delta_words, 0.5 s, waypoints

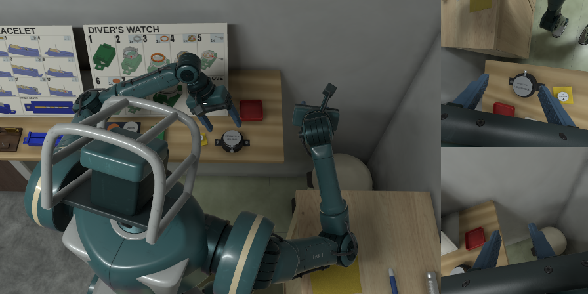R 222 1038 697, 13 64 75, 99 1 -17, 46. L -26 1094 681, 40 87 -28, -88 45 13, 83. Base. Camera 2088, -3 87 49, 100 3 0

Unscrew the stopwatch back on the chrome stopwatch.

R right 0 L right 18 down 43 away 20 tipaway 18 cw 23 tipleft 16 close 3 B500500500
